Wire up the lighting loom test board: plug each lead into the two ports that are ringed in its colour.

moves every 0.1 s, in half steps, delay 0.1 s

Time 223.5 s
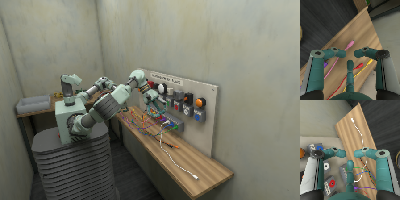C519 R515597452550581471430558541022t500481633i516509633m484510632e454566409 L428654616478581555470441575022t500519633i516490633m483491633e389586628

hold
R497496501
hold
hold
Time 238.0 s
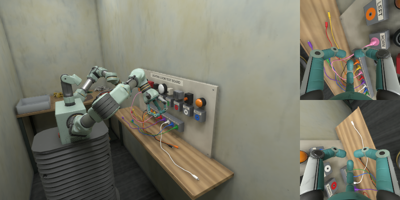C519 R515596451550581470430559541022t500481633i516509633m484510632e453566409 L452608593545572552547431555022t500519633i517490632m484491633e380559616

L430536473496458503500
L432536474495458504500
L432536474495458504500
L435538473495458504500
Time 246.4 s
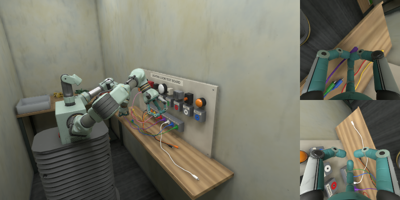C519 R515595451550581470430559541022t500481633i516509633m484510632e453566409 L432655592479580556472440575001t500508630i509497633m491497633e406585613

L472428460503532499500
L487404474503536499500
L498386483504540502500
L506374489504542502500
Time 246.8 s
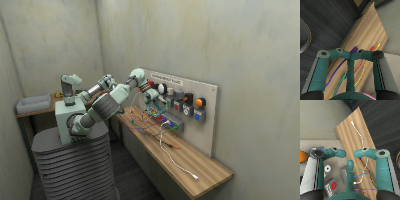C519 R515596451550581470430559541022t500481633i516509633m484510632e453566409 L428644585490579560486439578001t500508630i509497633m491497633e404576610

L509370491504542500500
L510368494503542499500
L510370494504542500500
L514378492504542500500
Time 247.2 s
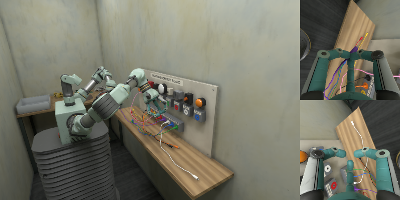C519 R515595451550581470430559541022t500481633i516509633m484510632e453566409 L430619583507578562509437577001t500508630i509497633m491497633e389555605

L523390487505542498500
L539412478504542497500
L558434470504540497500
L577462460504540497500
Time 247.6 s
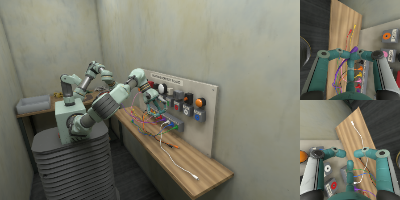C519 R515595451551581470431559541022t500481633i516509633m484510632e453566409 L436600580524576560528435571001t500508630i509497633m491498633e381547600

L589480455504540497500
L598494451504540497500
L599498449504540497500
L600502447502540496500
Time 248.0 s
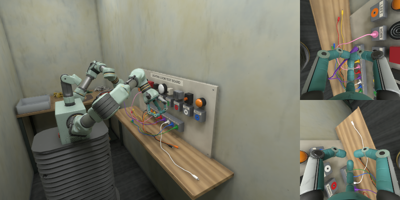C519 R516596451550581470430559541022t500481633i516509633m484510632e453566409 L453597572538575554543433561001t500508630i509497633m491498633e389548595

L600504447502540496500
L599512449502540496500
L598520454503538495500
L596528466503536495500
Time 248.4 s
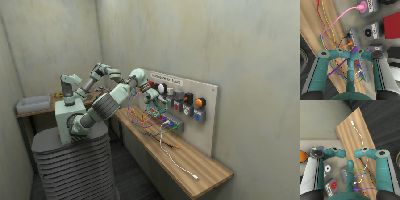C519 R515595451550581470430559541022t500481633i516509633m484510632e453566409 L472599562551573545556432547001t500508630i509497633m491498633e400554591

L594530479500532496500
L583526495502524496500
L570518506499518497500
L548508513
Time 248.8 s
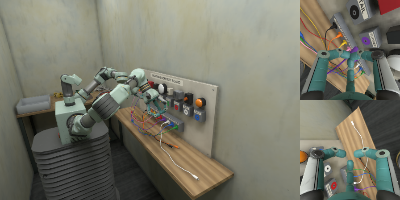C519 R515596451550581470430559541022t500481633i516509633m484510632e453566409 L487603558559572536562431537001t500508630i509497633m491497633e406560591

L527502513
L511498508
L504498505501500498500
L501498503
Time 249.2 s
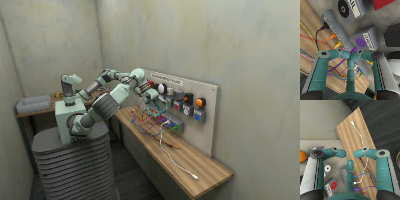C519 R515595451550581470430559541022t500481633i516509633m484510632e453566409 L494605560561572533563430534001t500508630i509497633m491497633e409564591

hold
hold
hold
hold
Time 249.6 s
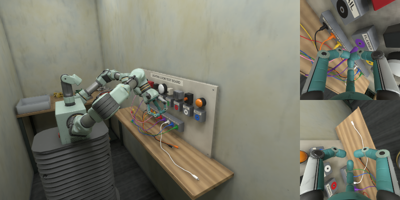C519 R515596451550581470430559541022t500481633i516509633m484510632e453566409 L495605560562571534563430534001t500508630i509497633m491497633e409564591

hold
L507496508499502502500
L516498513498502504500
L518502512498502504500
L513506505
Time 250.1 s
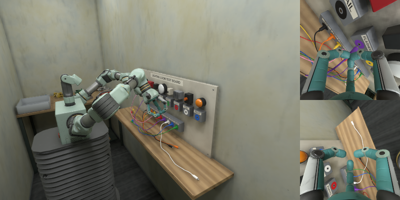C519 R515595451550581470430559541022t500481633i516509633m484510632e453566409 L497605561561572532564431534001t500508630i509497633m491497633e410565591

L510508499
L508508498
L507504499
L505500503
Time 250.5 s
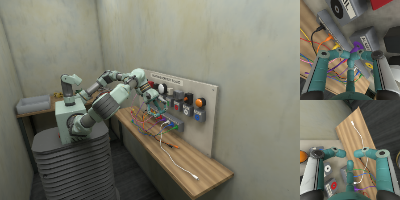C519 R515595451550581470430559541022t500481633i516509633m484510632e453566409 L499607561561573532564431534001t500508629i509497633m491497633e412567590

L503496506t500496498i488505491
L504494509
L504494509
Lt500496498m513505491
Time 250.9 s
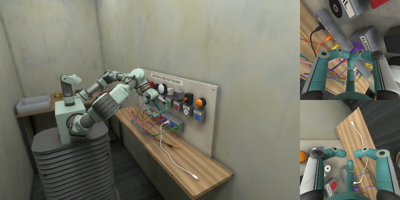C519 R515595451551581470431559541022t500481633i516509633m484510632e453566409 L500607562560573532565432534001t500507629i509497633m491497633e412567590

hold
hold
Lt500496498i487506491
hold
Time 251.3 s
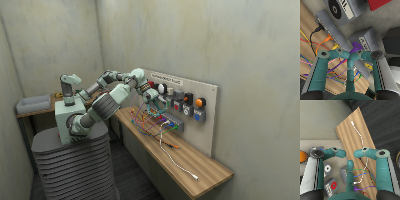C519 R515595451551581470431559541022t500481633i516509633m484510632e453566409 L500606562560573532565432534001t500507630i509496633m491496633e412567590

L505496507501500498500
L509496509503500495500
L516496513504500493500
L521496516503500490500t500496498
L524496518
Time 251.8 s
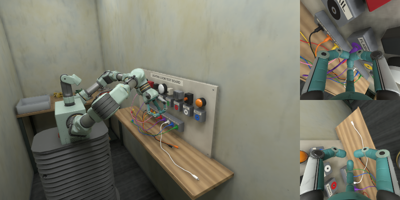C519 R515595451551581470431559541022t500481633i516509633m484510632e453566409 L501606562562571533563430533001t500506630i509495633m491496633e412567590

Lm513507490
L512502511
L498502504
L493504501
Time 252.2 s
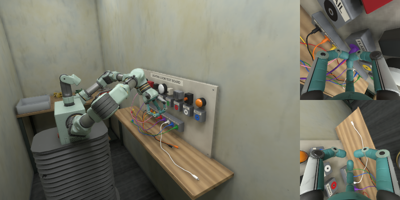C519 R515595451551581470431559541022t500481633i516509633m484510632e454566409 L502606563563570533562428533001t500505629i509494633m491495633e412568590

L493502501
hold
hold
hold
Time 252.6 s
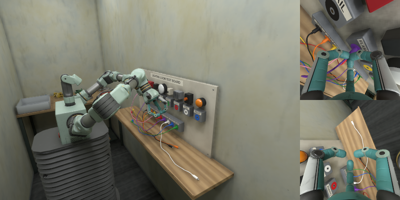C519 R516596451550581470430559541022t500481633i516509633m484510632e453566409 L501606563564569533561428532001t500506630i509496633m491496633e412567591

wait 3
Lm513506490
Lt500500499i493503493m508503493
Lt500508501i502498497m499498497
Lt500512503i507495499m493494499
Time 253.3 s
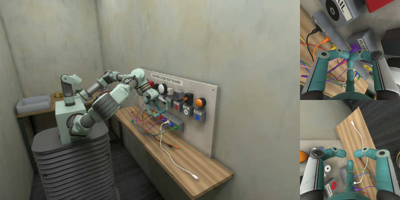C519 R515596451550581470430559541022t500481633i516509633m484510632e453566409 L501606563564569533561428532001t500507630i509496633m491497633e412567591

L496498500t500511503i508494500m492493500
Lt500508502i508495501
Lt500503501i504498501
Lt500501500m499500500
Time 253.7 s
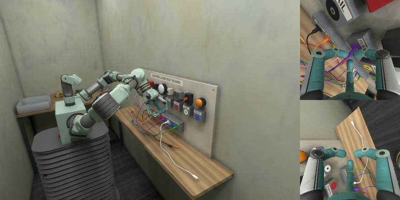C519 R515595451550581470430559541022t500481633i516509633m484510632e453566409 L501606563564569533561428532020t500518633i516491632m484491632e412567591

hold
L496496500i499500500
L494496499
L489492496
L482486492
L472476489
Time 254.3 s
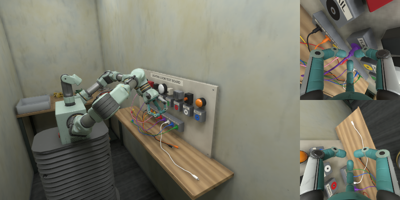C519 R515596451550581470430559541022t500481633i516509633m484510632e453566409 L500606562564569533561428532022t500519633i516491632m483490633e411566591

L461468488500498500500
L451458494500494500500
L442452507499490502500
L433448527499482502500
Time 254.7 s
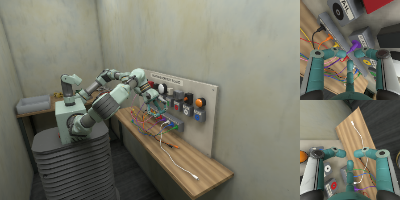C519 R515596451550581470430559541022t500481633i516509633m484510632e453566409 L494601560563569535561428534022t500519633i516491632m483490633e407561591

L425450545498476504500
L418452562498470504500
L415454572498468504500
L414458578498466504500
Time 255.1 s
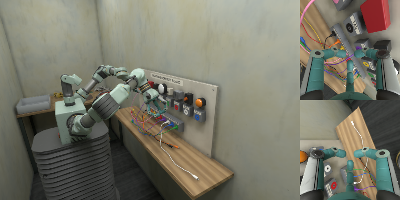C519 R515595451550581470430559541022t500481633i516509633m484510632e453566409 L481592569556571543556429543022t500519633i516491632m483491633e396553594

L413464580498464504500
L409472582495464504500e441480532
L408478584496462503500e442486534
L406486588496464503500
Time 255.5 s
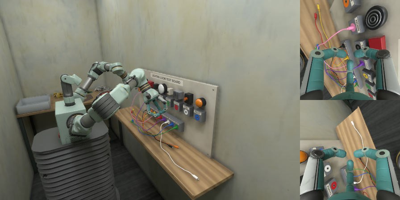C519 R515595451550581470430559541022t500481633i516509633m484510632e453566409 L465586583545573552547431556022t500519633i516491632m483491633e385549600

L406492588498462504500
L405496589495462504500
L404498588496462503500
L404498588496462503500
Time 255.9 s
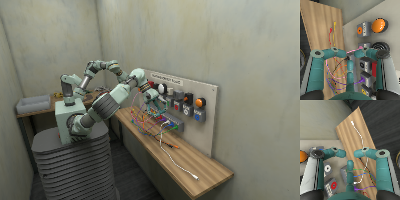C519 R515595451550581470430559541022t500481633i516509633m484510632e453566409 L448585599531575559534433567022t500519633i516491632m483491633e372547607

L404498588496464503500
L405498589496462503500
L404498591495462502500
L404498588495462502500
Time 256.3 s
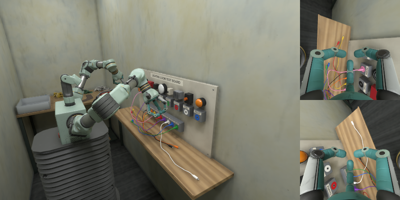C519 R515595451550581470430559541022t500481633i516509633m484510632e453566409 L431585615516576563518435574022t500519633i516491632m483491633e359547613

L404498588496464500500
L405498589497464501500
L405500589497464501500
L406504588497462501500
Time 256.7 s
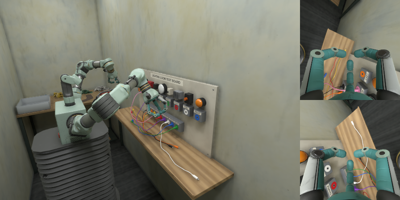C519 R515595451550581470430559541022t500481633i516509633m484510632e453566409 L414586631502578562501438578022t500519633i516491632m483491633e345550617

L410508585496464500500
L411516583496464500500
L414520583496468500500
L413526580497470501500
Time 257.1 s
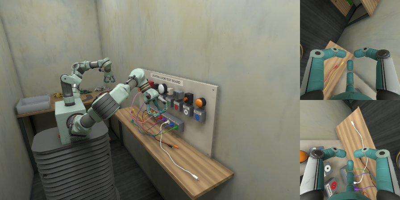C519 R515595451550581470430559541022t500481633i516509633m484510632e453566409 L398588646488580559484440578022t500519633i516491632m483491633e334553621

L417526576498476499500
L426524569500482500500e455542528
L437520557500488500500e463542525
L453514540
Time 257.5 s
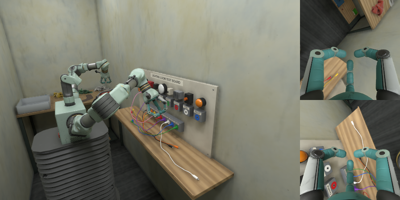C519 R515595451551581470430559541022t500481633i516509633m484510632e453566409 L384593660481581555473441576022t500519633i516491632m483491633e325560625

L469508527
L484502512
hold
hold
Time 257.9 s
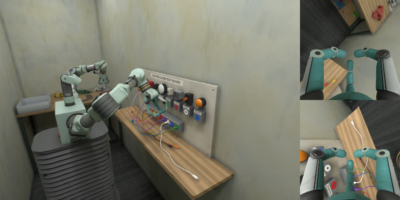C519 R515595451551581470430559541022t500481633i516509633m484510632e453566409 L379595665479581555471441576022t500519633i516491632m483491633e322563626

hold
hold
hold
L499496497
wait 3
